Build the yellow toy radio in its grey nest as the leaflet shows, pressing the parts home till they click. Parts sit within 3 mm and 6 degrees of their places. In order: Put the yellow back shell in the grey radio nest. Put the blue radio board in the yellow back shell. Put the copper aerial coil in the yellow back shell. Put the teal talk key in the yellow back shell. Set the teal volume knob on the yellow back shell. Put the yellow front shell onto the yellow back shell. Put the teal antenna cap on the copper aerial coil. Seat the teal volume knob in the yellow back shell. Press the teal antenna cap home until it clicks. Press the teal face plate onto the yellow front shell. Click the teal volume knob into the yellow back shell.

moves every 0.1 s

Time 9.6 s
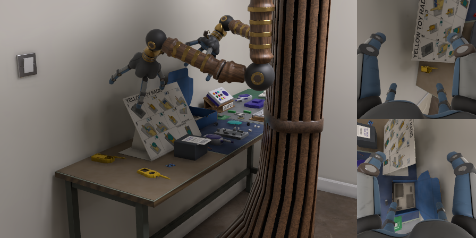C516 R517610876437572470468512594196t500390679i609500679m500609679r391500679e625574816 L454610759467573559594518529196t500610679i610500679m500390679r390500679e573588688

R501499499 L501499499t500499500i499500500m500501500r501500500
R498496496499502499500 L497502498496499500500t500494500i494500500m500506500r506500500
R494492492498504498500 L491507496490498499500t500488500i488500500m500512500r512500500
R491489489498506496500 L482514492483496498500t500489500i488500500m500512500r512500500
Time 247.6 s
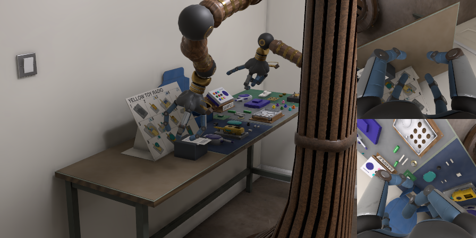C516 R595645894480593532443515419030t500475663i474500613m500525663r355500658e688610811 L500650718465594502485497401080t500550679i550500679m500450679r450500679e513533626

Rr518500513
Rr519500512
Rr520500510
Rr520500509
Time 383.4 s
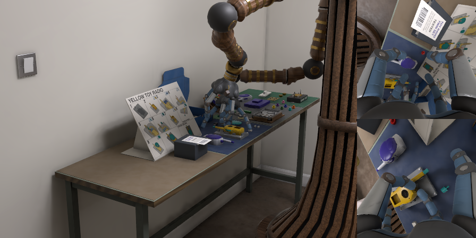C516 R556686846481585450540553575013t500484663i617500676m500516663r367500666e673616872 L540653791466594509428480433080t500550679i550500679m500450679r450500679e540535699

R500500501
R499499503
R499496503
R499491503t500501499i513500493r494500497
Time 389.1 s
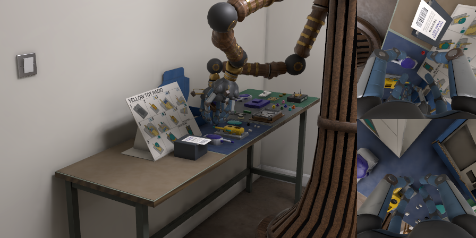C516 R541681857497600494553507585030t500476679i525500679m500525679r475500679e648610870 L540653791466594509428480433080t500550679i550500679m500450679r450500679e540535699

R504512498
R504509498
R505504498
R505501498
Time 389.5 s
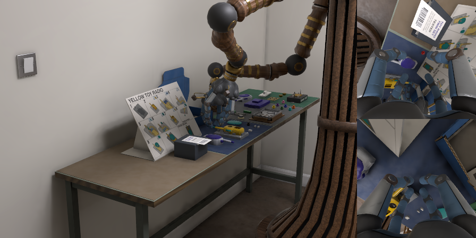C516 R543685856497600494553507585030t500476679i525500679m500525679r475500679e649610870 L540653791466594509428480433080t500550679i550500679m500450679r450500679e540535699

R504500499
R504500499
R504500498t500499500
R505500498
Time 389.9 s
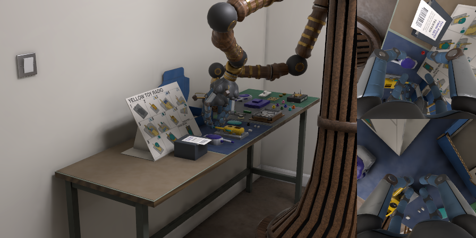C516 R543685855496600494553507585030t500476679i525500679m500525679r475500679e650611869 L540653791466594509428480433080t500550679i550500679m500450679r450500679e540535699

hold
hold
hold
R505500498
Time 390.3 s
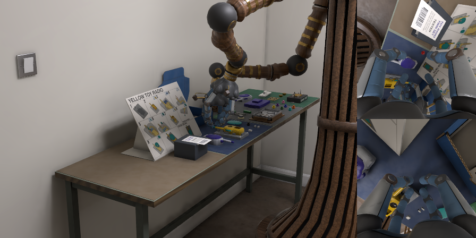C516 R544685855496600494553507584030t500475679i525500679m500525679r475500679e651611869 L540653791466594509428480433080t500550679i550500679m500450679r450500679e540535699

R506500497
R506500497
R507501497
R507501497
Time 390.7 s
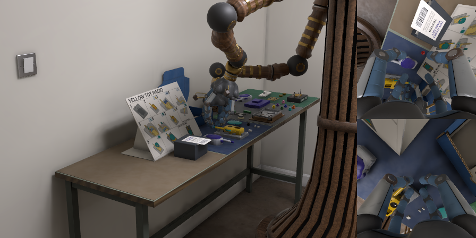C516 R544685855496600494554507584030t500475679i525500679m500525679r475500679e651611869 L540653792466594509428480433080t500550679i550500679m500450679r450500679e540535699

hold
hold
R503500499
R500500501
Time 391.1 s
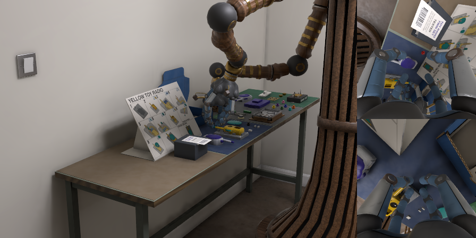C516 R544685855496600494554507584030t500475679i525500679m500525679r475500679e651611869 L540653791466594509428480433080t500550679i550500679m500450679r450500679e540535699

R498500502
R497499503
R497498503
R499499502
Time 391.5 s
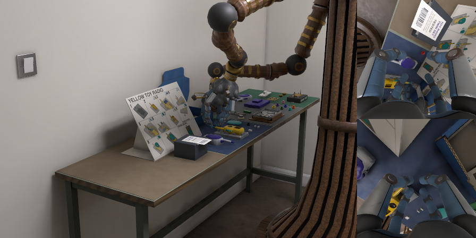C516 R542685856497600494553507585030t500475679i525500679m500525679r475500679e649610870 L540653791466594509428480433080t500550679i550500679m500450679r450500679e540535699

hold
hold
R502491500t500497500i503500500m500503500r497500500
R502483500t500491500i508500500m500509500r491500500
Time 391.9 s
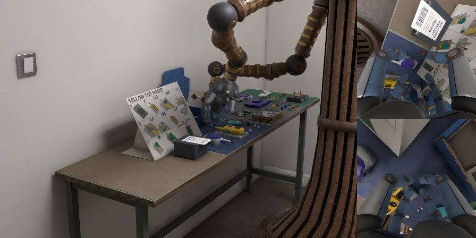C516 R543683856497600494553507585034t500473679i526500679m500526679r474500679e649610870 L540653791466594509428480433080t500550679i550500679m500450679r450500679e540535699

R502479501500497502500t500487500i514500500m500514500r486500500
R503480502501492503500t500484500i517500500m500517500r483500500
R506482504502483506500t500484500i518500500m500517500r483500500
R508484505503475509500
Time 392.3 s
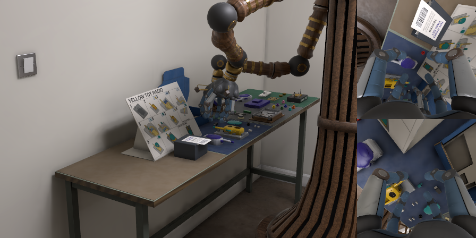C516 R544674857490599495535508593072t500454679i546500679m500545679r455500679e653612870 L540653791466594509428480433080t500550679i550500679m500450679r450500679e540535699

R509487505504472510500
R509489506505472509500
R510490506506471507500
R509492506506471505500
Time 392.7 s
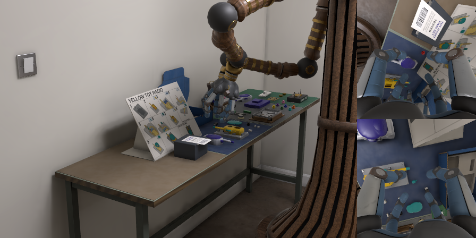C516 R547670860480598496491502600079t500451679i550500679m500549679r451500679e664615871 L540653791466594509428480433080t500550679i550500679m500450679r450500679e540535699

R507495505506471502500
R506497505507471500500
R507498506507471500500
R509499508507470500500
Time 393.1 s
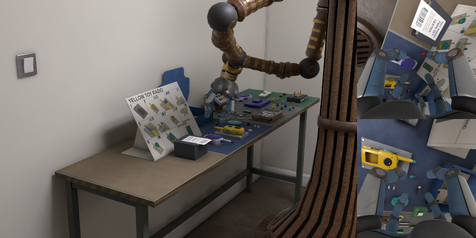C516 R550669862480598497448492585079t500451679i550500679m500549679r451500679e666615871 L540653791466594509428480433080t500550679i550500679m500450679r450500679e540535699

R512498511507470499500
R515498514506471498500
R517498517506471497500
R518498519506470497500
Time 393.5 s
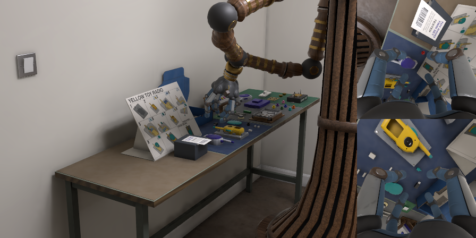C516 R556668869484599498416487553079t500451679i550500679m500549679r451500679e670616872 L540653791466594509428480433080t500550679i550500679m500450679r450500679e540535699

R518498521505470496500
R520499522505470495500
R521499523504470495500
R522499524504471494500
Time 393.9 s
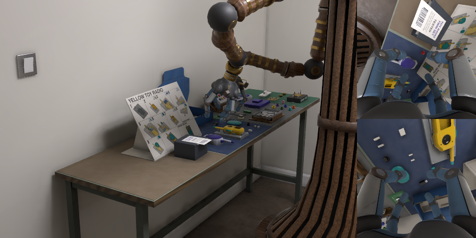C516 R565668878492600499401492509079t500451679i550500679m500549679r451500679e673616872 L540653791466594509428480433080t500550679i550500679m500450679r450500679e540535699

R522500524503471494500
R521501523502473495500
R517504519501479496500
R512507512501485497500
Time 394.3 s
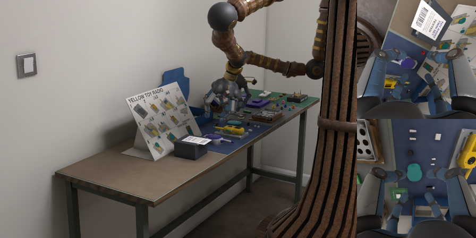C516 R573669887499600499404498472079t500451679i550500679m500549679r451500679e676617873 L540653791466594509428480433080t500550679i550500679m500450679r450500679e540535699

R506510506501493498500
R503512502
R501508501
R501503500500500500500
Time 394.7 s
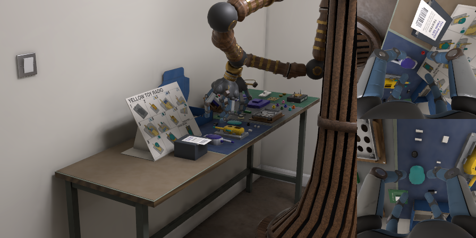C516 R574673888500600500405500469079t500451679i550500679m500549679r451500679e676617873 L540653791466594509428480433080t500550679i550500679m500450679r450500679e540535699

R501499500
hold
R501500500
R501506500
R500513500
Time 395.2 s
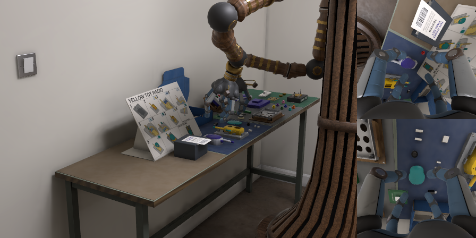C516 R574674888500600500405500468079t500451679i550500679m500549679r451500679e676617873 L540653791466594509428480433080t500550679i550500679m500450679r450500679e540535699

R500520500500499500500
R500525500
R500525500
R501521500
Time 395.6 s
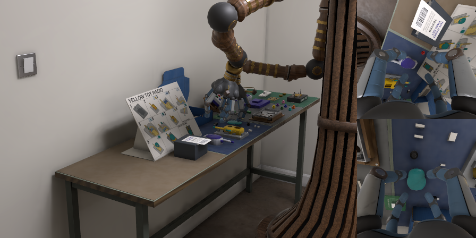C516 R573685888501600500405501468079t500451679i550500679m500549679r451500679e676617873 L540653791466594509428480433080t500550679i550500679m500450679r450500679e540535699

R501514500
R502509500
hold
hold
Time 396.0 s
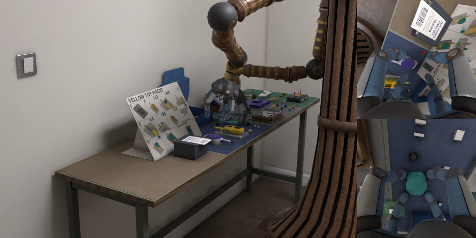C516 R573690888500600500405500468079t500451679i550500679m500549679r451500679e677617873 L540653791466594509428480433080t500550679i550500679m500450679r450500679e540535699

hold
Rt500505500i495500500m500495500r504500500
hold
Rt500505500i495500500r504500500
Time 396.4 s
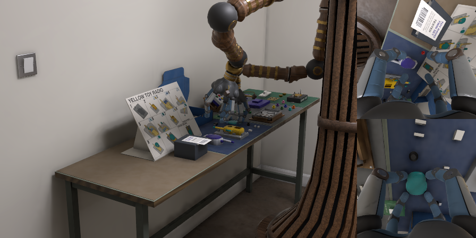C516 R573689888500600500405500468071t500455679i546500679m500545679r454500679e677617873 L540653791466594509428480433080t500550679i550500679m500450679r450500679e540535699

Rt500505500i495500500m500495500r504500500
Rt500505500i495500500r504500500
Rt500505500i495500500m500495500r504500500
Rt500499500i499500500m499500500r504500500
Rt500499500m500501500r501500500
Rt500506498i493500498m500493498r506500498
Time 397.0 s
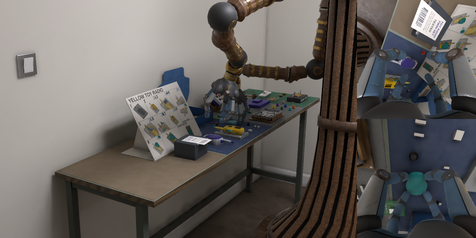C516 R573689888500600500405500468065t500458679i542500679m500543679r458500679e677617873 L540653791466594509428480433080t500550679i550500679m500450679r450500679e540535699

Ri491500497m500491497r507500497
Rt500506498
R501501500t500504499i493500498m500494498r505500499
Rt500504499i494500498m500495499r506500499
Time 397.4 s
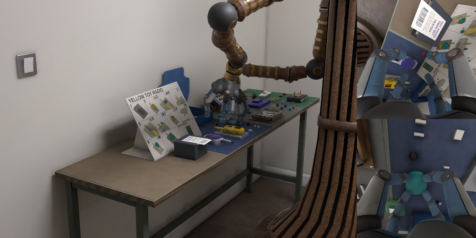C516 R573689888500600500405500468055t500463678i537501678m500537677r462500678e677617873 L540653791466594509428480433080t500550679i550500679m500450679r450500679e540535699

Rt500505498i493499497m500493498r507500498
Rt500506498i492499497m500492497r508500497
R502499500t500507498i491499497m500491497r509500497
R502494500t500507497i489499496m500490496r510500496
R501489499t500508497i488499496m500489496r512500496
R501486497500500501500t500509496i487499495m500488495r512500495
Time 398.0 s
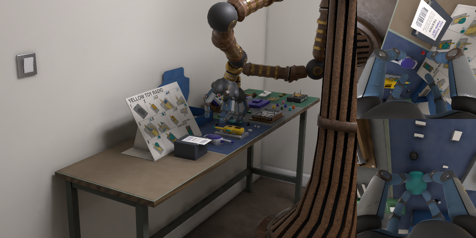C516 R573687888500600500405500468054t500463678i537501678m500537677r462500678e677617873 L540653791466594509428480433080t500550679i550500679m500450679r450500679e540535699

R501482490500500502500t500510496i486499494m500487495r514500495
R501479479500501504500i486498494m499486495
R500477470500503506500
R499477465500503506500
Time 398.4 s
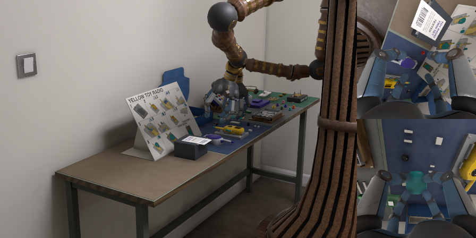C516 R573678880494600500405495470053t500463678i536502678m502536677r464498677e681617871 L540653791466594509428480433080t500550679i550500679m500450679r450500679e540535699

R498480464499503505500
R497486465499504503500
R495487462499503500500
R493485455498502497500
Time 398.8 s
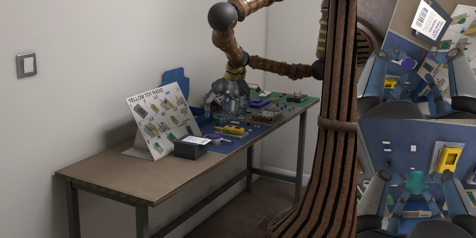C516 R571671863490599500404490475053t500463678i536504678m502535677r465498677e681617870 L540653791466594509428480433080t500550679i550500679m500450679r450500679e540535699

R492484451499502495500
R492486453500501494500
R494490462500501495500
R496496473500501496500
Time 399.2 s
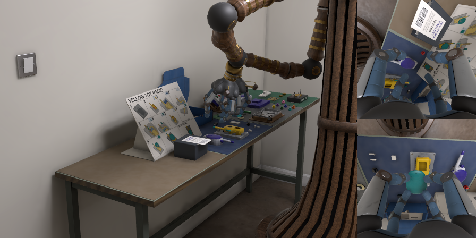C516 R567665843498600501403498477053t500463678i536504678m502535677r465498677e668615869 L540653791466594509428480433080t500550679i550500679m500450679r450500679e540535699

R498502484
R500509494499500499500
R502509499
R502505501
